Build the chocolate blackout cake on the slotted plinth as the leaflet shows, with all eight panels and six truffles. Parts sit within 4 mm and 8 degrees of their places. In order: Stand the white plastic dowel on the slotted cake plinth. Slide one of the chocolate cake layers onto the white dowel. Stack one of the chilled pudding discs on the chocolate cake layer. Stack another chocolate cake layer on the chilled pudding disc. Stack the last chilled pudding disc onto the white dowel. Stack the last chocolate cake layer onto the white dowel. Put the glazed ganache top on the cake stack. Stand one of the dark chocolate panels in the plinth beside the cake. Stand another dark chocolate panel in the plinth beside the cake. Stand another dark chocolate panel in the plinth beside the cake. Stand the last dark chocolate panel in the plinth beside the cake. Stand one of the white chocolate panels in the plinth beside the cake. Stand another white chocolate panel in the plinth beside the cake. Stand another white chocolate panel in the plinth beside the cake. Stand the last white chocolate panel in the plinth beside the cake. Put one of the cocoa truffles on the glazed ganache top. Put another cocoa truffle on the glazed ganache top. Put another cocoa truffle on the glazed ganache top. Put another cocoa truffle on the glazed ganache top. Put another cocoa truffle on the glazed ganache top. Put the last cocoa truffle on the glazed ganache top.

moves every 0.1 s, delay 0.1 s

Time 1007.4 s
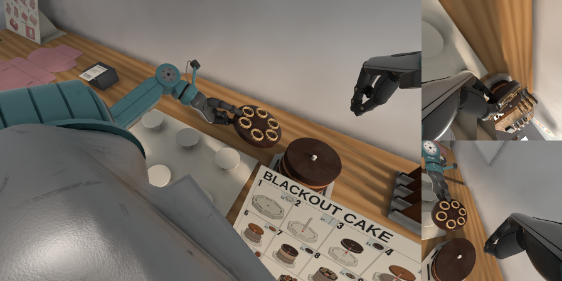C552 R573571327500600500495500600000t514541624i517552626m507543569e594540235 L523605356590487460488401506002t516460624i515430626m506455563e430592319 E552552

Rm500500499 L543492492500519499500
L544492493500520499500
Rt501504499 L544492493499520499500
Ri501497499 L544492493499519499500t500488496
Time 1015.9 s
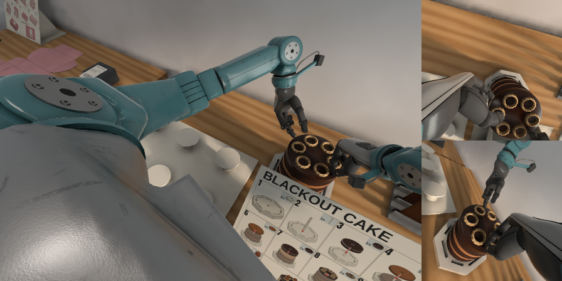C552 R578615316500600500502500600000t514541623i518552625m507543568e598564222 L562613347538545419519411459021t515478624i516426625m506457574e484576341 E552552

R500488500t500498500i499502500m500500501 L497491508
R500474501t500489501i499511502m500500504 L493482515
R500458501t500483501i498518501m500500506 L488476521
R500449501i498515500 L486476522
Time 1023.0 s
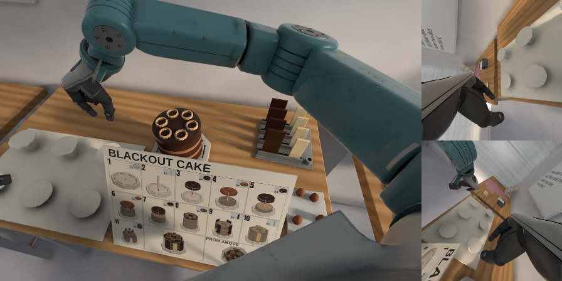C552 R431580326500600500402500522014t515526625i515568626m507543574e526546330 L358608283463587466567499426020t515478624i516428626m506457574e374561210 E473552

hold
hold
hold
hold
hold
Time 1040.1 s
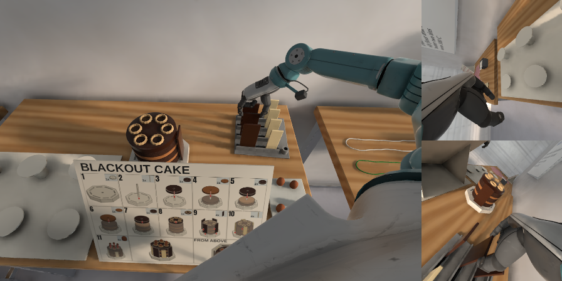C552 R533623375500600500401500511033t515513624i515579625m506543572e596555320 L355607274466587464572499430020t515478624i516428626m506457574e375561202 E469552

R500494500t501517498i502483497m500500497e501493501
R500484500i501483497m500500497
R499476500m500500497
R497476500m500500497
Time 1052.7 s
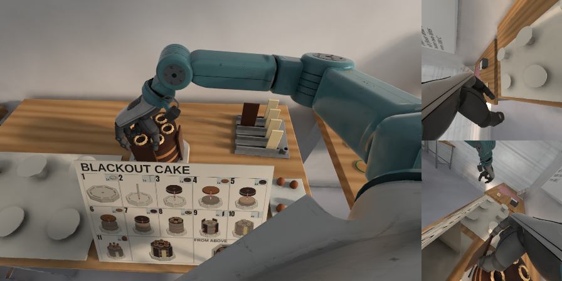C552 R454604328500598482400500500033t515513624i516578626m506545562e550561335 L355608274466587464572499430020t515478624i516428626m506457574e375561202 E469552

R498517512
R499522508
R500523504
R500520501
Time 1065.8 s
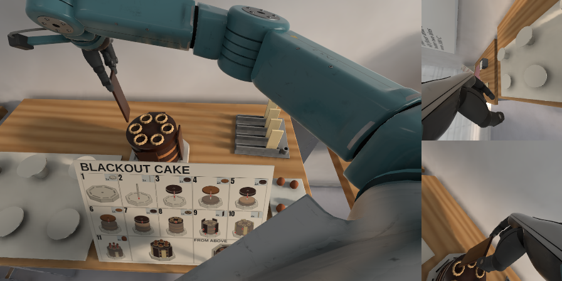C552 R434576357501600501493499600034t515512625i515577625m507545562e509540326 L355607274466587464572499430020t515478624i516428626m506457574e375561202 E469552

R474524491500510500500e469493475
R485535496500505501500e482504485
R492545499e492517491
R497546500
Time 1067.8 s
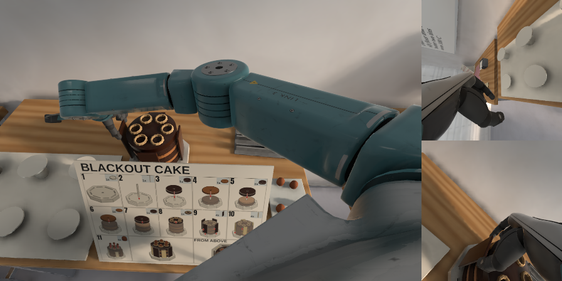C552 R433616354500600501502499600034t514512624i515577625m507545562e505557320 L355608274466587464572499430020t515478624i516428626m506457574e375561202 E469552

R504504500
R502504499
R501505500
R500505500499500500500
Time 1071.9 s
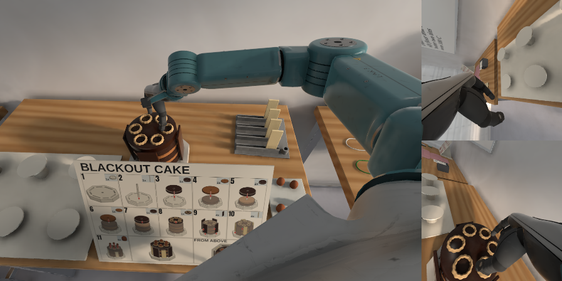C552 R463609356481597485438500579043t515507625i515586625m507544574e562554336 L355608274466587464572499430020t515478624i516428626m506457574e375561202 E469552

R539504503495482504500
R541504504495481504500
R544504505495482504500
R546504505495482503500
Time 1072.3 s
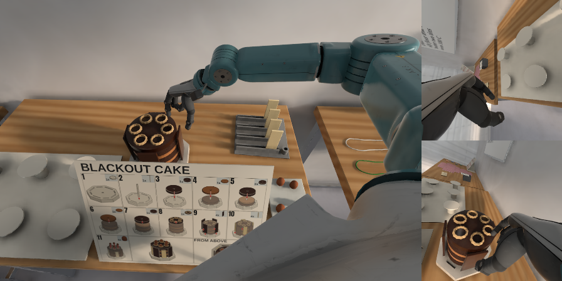C552 R480611357480594474420500560043t515507625i515586625m507544574e578551332 L355608274466587464572499430020t515478624i516428626m506457574e375561202 E469552

R549504504494482503500
R551505503494481503500
R553505503494482502500
R554504504495484502500
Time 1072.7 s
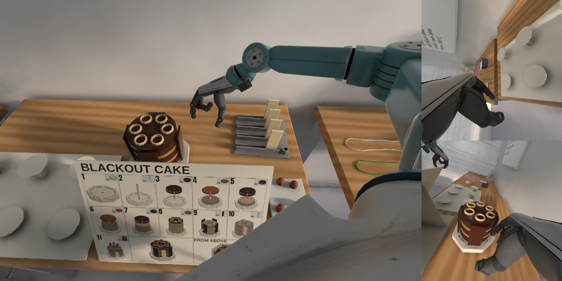C552 R501612358484591462407500537043t515507625i515586625m507544574e588553327 L355608274466587464572499430020t515478624i516428626m506457574e375561202 E469552

R555504504495486501500
R555505503496487500500
R555505503496490500500
R554505503497492500500e508496496
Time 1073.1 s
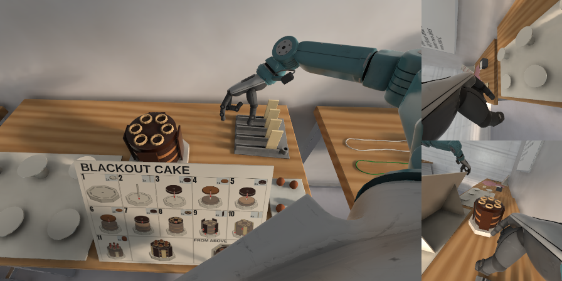C552 R524614360491589454402499519043t515507625i515586625m507544574e592554324 L355608274466587464572499430020t515478624i516428626m506457574e375561202 E469552

R554505503497493500500
R551505503498495500500
R541507502
R530510501500499499500
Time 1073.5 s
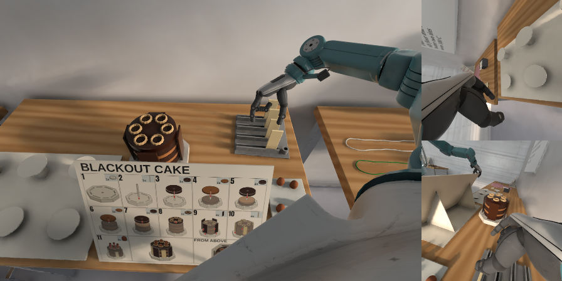C552 R547616361494587451401499511043t515507625i515586625m507544574e595553322 L355607274466587464572499430020t515478624i516428626m506457574e375561202 E469552

R518515501
R509518501
R503513500
hold
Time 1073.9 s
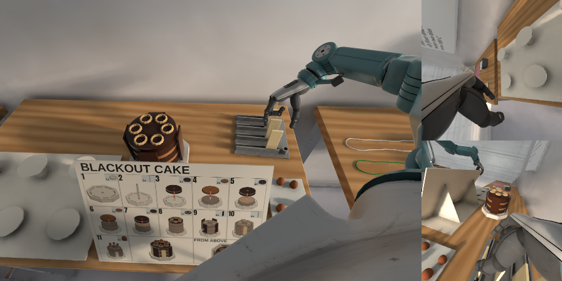C552 R554622361494587451401500511043t515507625i515586625m507544574e594555322 L355607274466587464572499430020t515478624i516428626m506457574e375561202 E469552

hold
hold
R500507501t500502500i500498500
R500513501499500500500t500504500i500495500
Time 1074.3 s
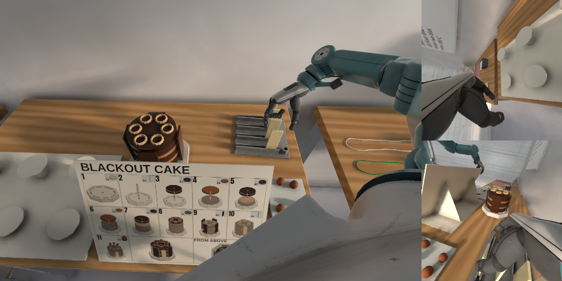C552 R554623361495587451401500511043t515507625i515586625m507544574e594556322 L355607274466587464572499430020t515478624i516428626m506457574e375561202 E469552

R499515500
R500513500t500504500i500495500
R500508500t500503500i500496500
Rt500503500
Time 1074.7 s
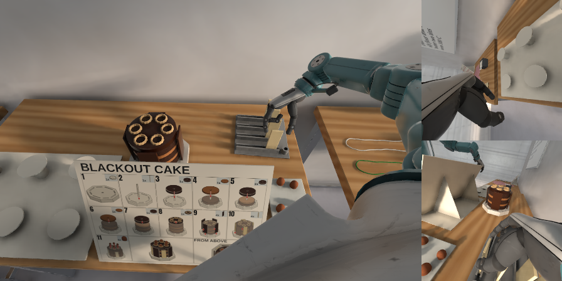C552 R554629361494586450401500511036t515511625i515580626m507544574e591559323 L355607274466587464572499430020t515478624i516428626m506457574e375561202 E469552

Rt500503500i500498500
Rt500501500i500498500
Rt500501500i500498500
Rt500504500i500495500
Ri500495500
Rt500505500i500495500
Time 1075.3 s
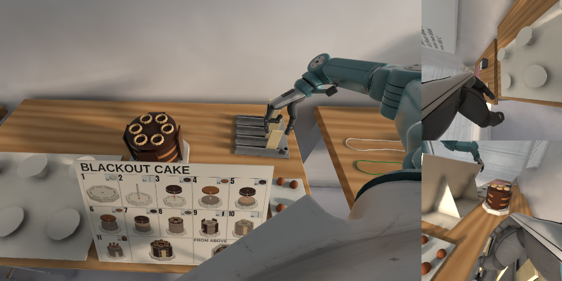C552 R554629361495587450401500511028t515516625i515575626m507544574e591559323 L355607274466587464572499430020t515478624i516428626m506457574e375561202 E469552

Rt500505500i500494500
Ri500495500
Rt500504500i500494500
Rt500502499i500497499
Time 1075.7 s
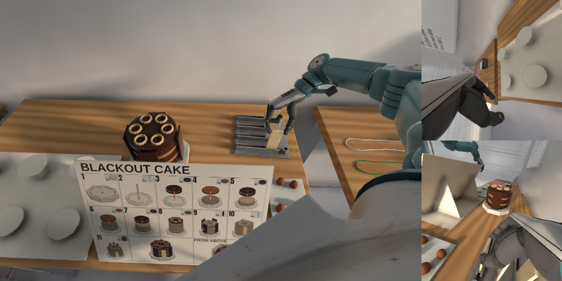C552 R554629361495587450401500511022t515519625i515570626m507544574e591559323 L355607274466587464572499430020t515478624i516428626m506457574e375561202 E469552

Rt501508498i501492498m500500498
Rt501514497i502486496m500500497
R500498500t501516497i502485496
R500489500t501516497i502485496m500500497
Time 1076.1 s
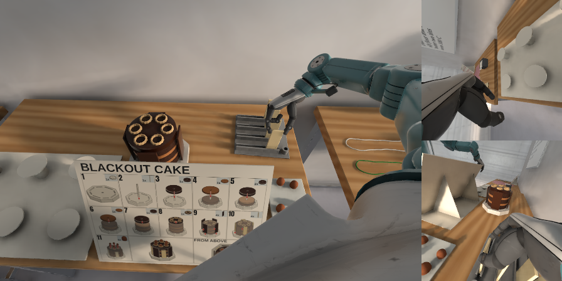C552 R554628361495587450401500511020t515521624i516568625m507544572e591559323 L355607274466587464572499430020t515478624i516428626m506457574e375561202 E469552

R499479500m500500497
R498476500m500500497
R494478501500501500500m500500497
R485484503500504500500
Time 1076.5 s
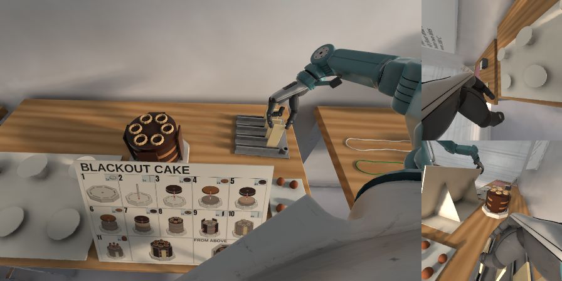C552 R552620362495587450401500511020t515521624i516568625m507544568e594555322 L355607274466587464572499430020t515478624i516428626m506457574e375561202 E469552

R475490504500507500500m500500497e501493502
R464494505500510500500
R455494507500512501500m500500497
R450493508500513501500
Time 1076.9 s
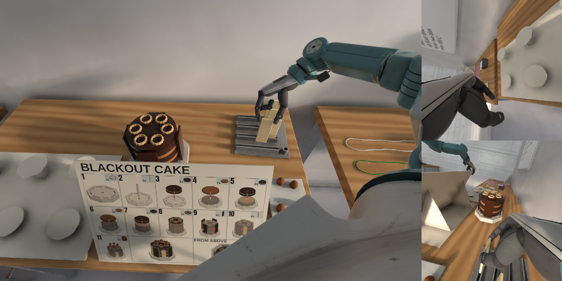C552 R538616364488587451403500524020t515521624i516568625m507544565e594553323 L355608274466587464572499430020t515478624i516428626m506457574e375561202 E469552

R449493508500513501500
R448493507500513500500m500501498
R449493508501513500500
R449493508501513501500
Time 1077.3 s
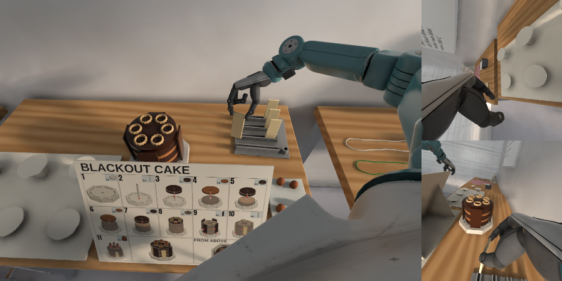C552 R516613367479587455409500542020t515521624i516568625m507545563e589554326 L355608274466587464572499430020t515478624i516428626m506457574e375561202 E469552

R449493507500513501500e482498511
R448493507500513501500
R449493508501513500500
R450494507501513500500
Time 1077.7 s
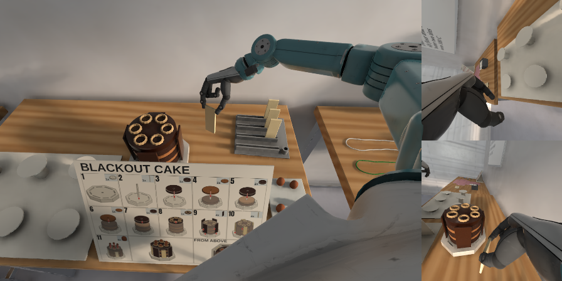C552 R494610371471586459419500558021t515521624i516568625m507545562e580553331 L355607274466587464572499430020t515478624i516428626m506457574e375561202 E469552

R452494507501513501500
R459495505501511501500
R468498502500508500500
R476505496500505500500
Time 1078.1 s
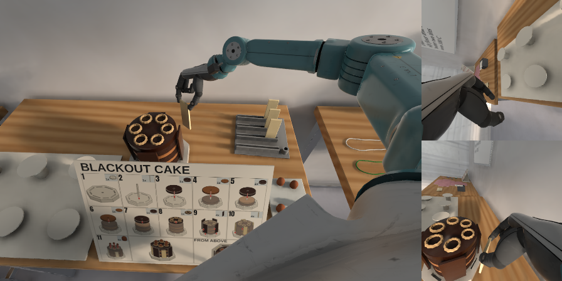C552 R475609373464586465429499570021t515521624i516568625m507545562e570552335 L355607274466587464572499430020t515478624i516428626m506457574e375561202 E469552

R482512491e488500503
R490519491
R495521495
R498523498
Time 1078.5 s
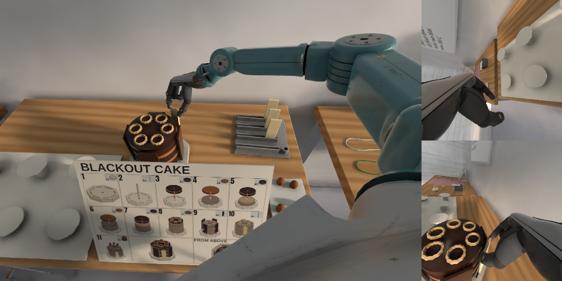C552 R471615370464587465430499571021t515521624i516568625m507545562e566554335 L355607274466587464572499430020t515478624i516428626m506457574e375561202 E469552

R499520499
R500512499
R500504500
hold
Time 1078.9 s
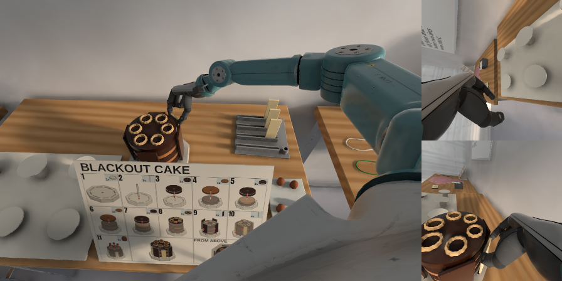C552 R470621370464587466430499571021t515521624i516568625m507545562e564557335 L355607274466587464572499430020t515478624i516428626m506457574e375561202 E469552

hold
hold
R499501498
R498502497500501500500
R498503497
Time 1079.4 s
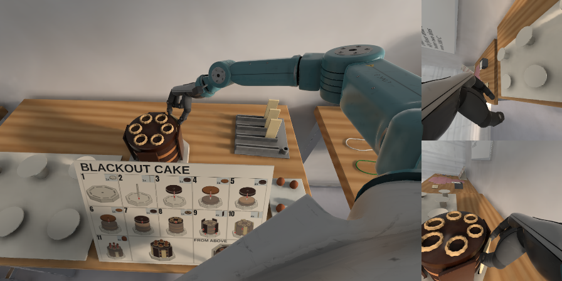C552 R470621369463587466430499572021t515521624i516568625m507545562e564557334 L355607274466587464572499430020t515478624i516428626m506457574e375561202 E469552

R498504497500501500500
R499506498
R500506499
R500505501
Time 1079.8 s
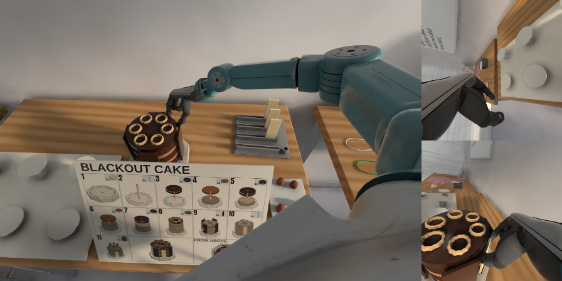C552 R469623368463586466431499572020t515521624i516568625m507545562e564558334 L355607274466587464572499430020t515478624i516428626m506457574e375561202 E469552

R500507500500500499500
R501500499
R501497499500500500500
hold
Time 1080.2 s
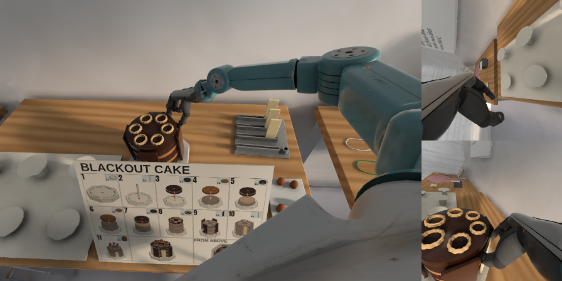C552 R469623368463587466431499572020t515521624i516568625m507545562e564558334 L355607274466587464572499430020t515478624i516428626m506457574e375561202 E469552

hold
hold
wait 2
R500500501500501500500t503515497
R500501501
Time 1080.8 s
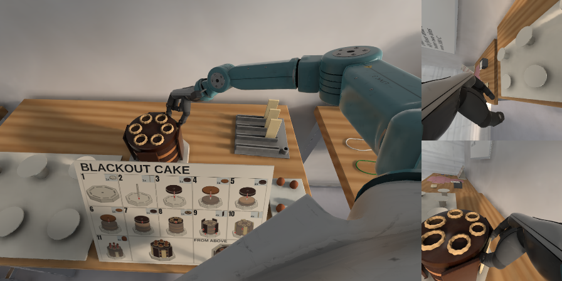C552 R469623368463587466431499572020t515521624i516568625m507545562e564558334 L355607274466587464572499430020t515478624i516428626m506457574e375561202 E469552

R500503500
R500505500
R500505500499500499500
R499505501
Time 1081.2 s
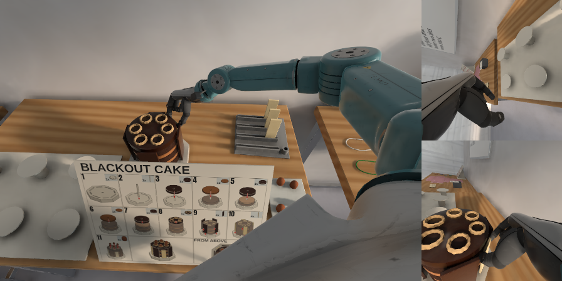C552 R469625368463587466431499573021t516521624i516568625m507545562e563559334 L355607274466587464572499430020t515478624i516428626m506457574e375561202 E469552

R499505501
R499506501500500499500
R500505501499500498500
R500504500
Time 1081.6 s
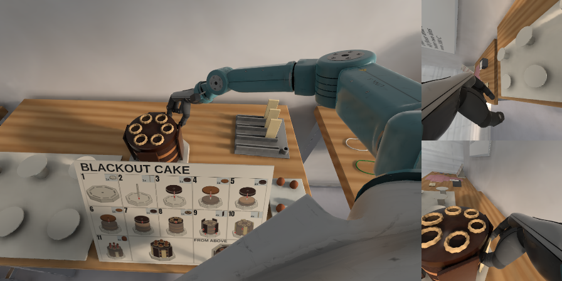C552 R469627369464587466431500573021t516521624i516568625m507545562e561560334 L355607274466587464572499430020t515478624i516428626m506457574e375561202 E469552

R500502500
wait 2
Rt500508499i500492499
Rt499500500i500500501
Rt500499500i500501500
Rt500499500i500502500
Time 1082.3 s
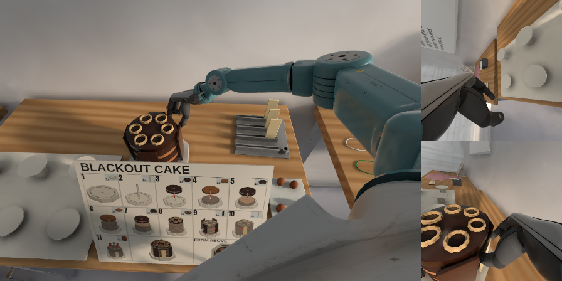C552 R469627369465587465431501573022t516520624i515569626m507545562e561560334 L355607274466587464572499430020t515478624i516428626m506457574e375561202 E469552

Rt500498500i500502499
hold
hold
hold
Rt500501500i500502500m500499505
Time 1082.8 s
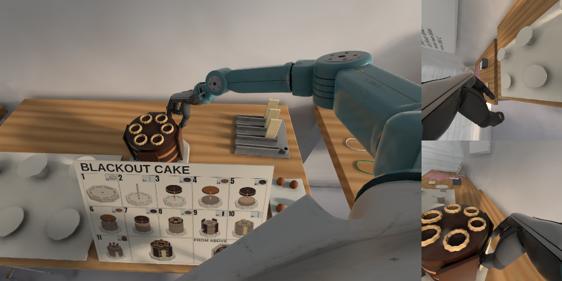C552 R469627369465587465431502573025t516518624i515572625m507545562e561560334 L355607274466587464572499430020t515478624i516428626m506457574e375561202 E469552

R501499499m500499506
R501494499t499501500i500502500m500500506
R501486500t499501500m500500506
R501479501m500500506
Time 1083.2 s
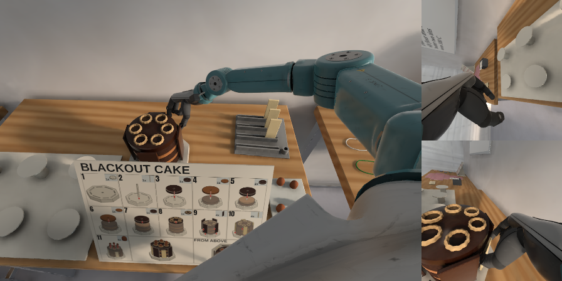C552 R469626369465587465431502573025t516519624i515574625m507544568e562559334 L355607274466587464572499430020t515478624i516428626m506457574e375561202 E469552

R504474503
R506474505
R506476506
R505484505
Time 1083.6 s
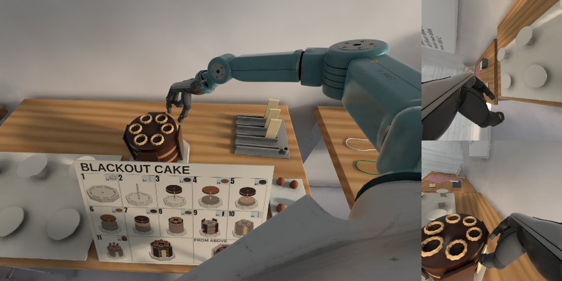C552 R471616370465587465431502573025t515519624i515574625m507544574e566554335 L355607274466587464572499430020t515478624i516428626m506457574e375561202 E469552

R502492503
hold
hold
hold
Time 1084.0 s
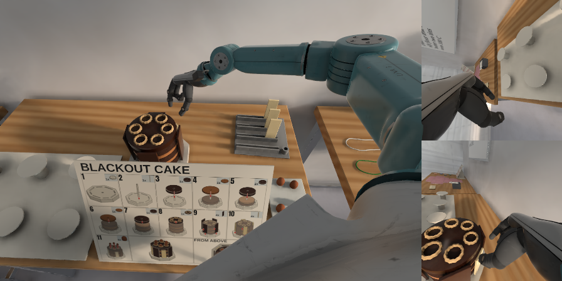C552 R472612371465587465431502573025t515519624i515574625m507544574e566553335 L355607274466587464572499430020t515478624i516428626m506457574e375561202 E469552

hold
Re502509497
Re502518495
Re502522493
Re500523493
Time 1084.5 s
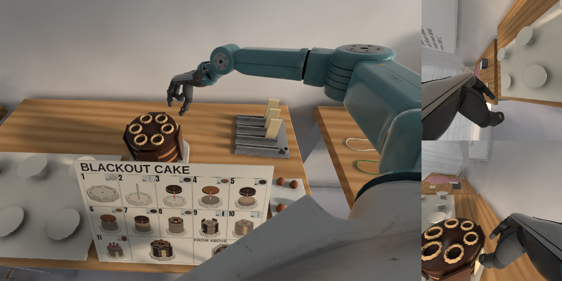C552 R472612371465587465431502573025t515519624i515574625m507544574e567559333 L355607274466587464572499430020t515478624i516428626m506457574e375561202 E469552

Re499523492
Re498523491
Re496523490
Re494523490
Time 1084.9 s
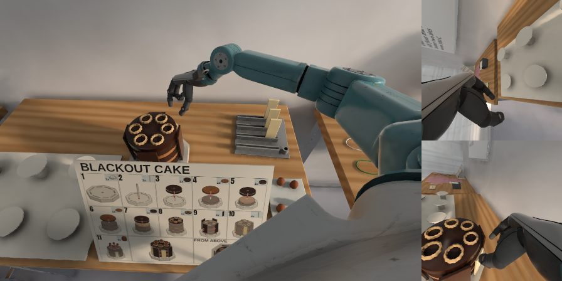C552 R472612371465587465431502573025t515519624i515574625m507544574e566569330 L355607274466587464572499430020t515478624i516428626m506457574e375561202 E469552

Re493523489
Re491523488
R500500500e489522488
Re486522487
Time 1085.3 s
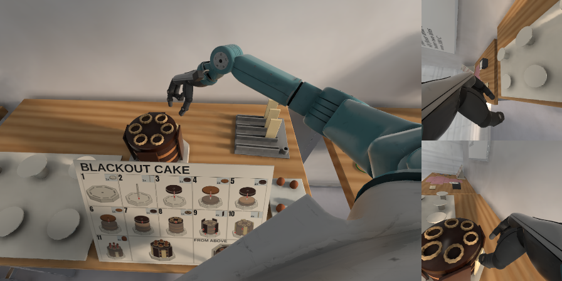C552 R472612371465587465431502573025t515519624i515574625m507544574e562578325 L355607274466587464572499430020t515478624i516428626m506457574e375561202 E469552

Re484521487
Re482520486
R500501500e483517488
Re490509493
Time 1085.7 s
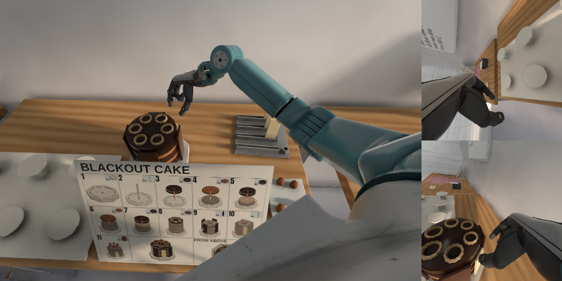C552 R472612371465587465431502573025t515519624i515574625m507544574e555587320 L355607274466587464572499430020t515478624i516428626m506457574e375561202 E469552

R500500500
hold
hold
R512500502504497497500t500497500i500504500
R526500504507494493500t500496500
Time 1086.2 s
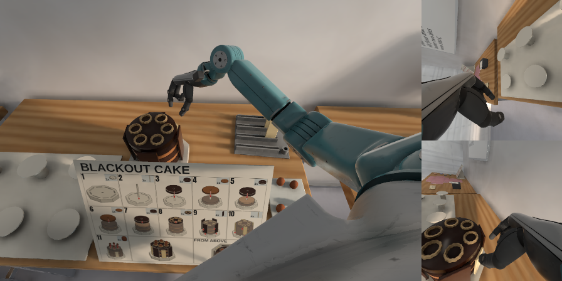C552 R472612371466587465431501572025t515519624i515574625m507544574e555587320 L355607274466587464572499430020t515478624i516428626m506457574e375561202 E469552

R541501506511490490500
R549501507514487488500
R553501507515486488500
R553501507516486489500
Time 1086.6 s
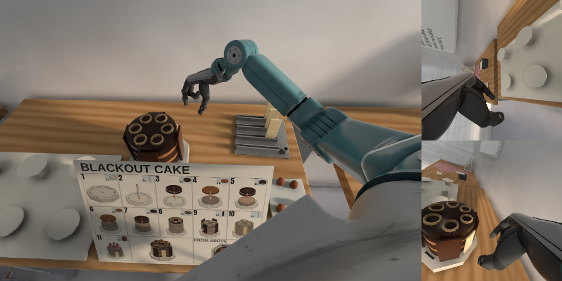C552 R491613374484596478421501561030t515516624i515578625m507544574e568583320 L355607274466587464572499430020t515478624i516428626m506457574e375561202 E469552

R555502507517486489500
R555502507517486490500
R555502507518486491500
R555503507518486492500
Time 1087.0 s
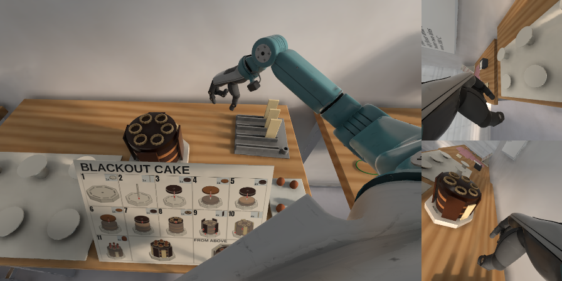C552 R515614378501600501410500544030t515515624i515578625m507544574e585579315 L355607274466587464572499430020t515478624i516428626m506457574e375561202 E469552

R556504506518487492500
R556504506519487493500
R554503506519486495500
R551503506518487496500e531484475
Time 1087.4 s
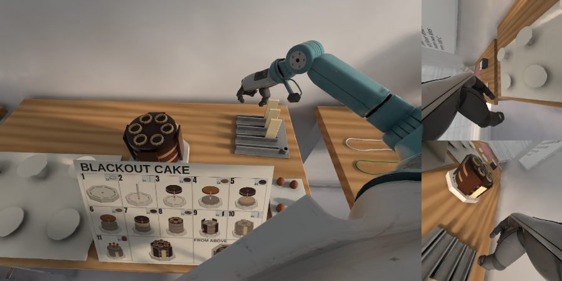C552 R539615382508595530403500525030t515515624i515578625m507544574e603570306 L355607274466587464572499430020t515478624i516428626m506457574e375561202 E469552

R542506505515489497500e520493478
R531510504512492498500e511501482
R519515503507495498500
R510519501502498499500
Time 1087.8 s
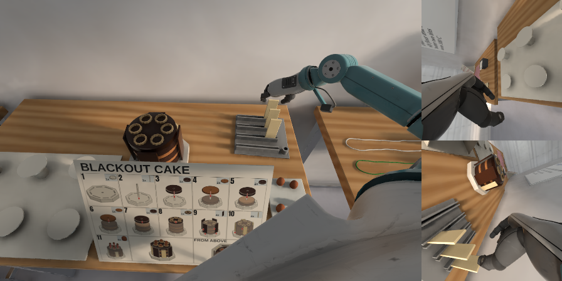C552 R555618385505587550401499511030t515515624i515578625m507544574e609570298 L355607274466587464572499430020t515478624i516428626m506457574e375561202 E469552

R504514500
hold
hold
hold
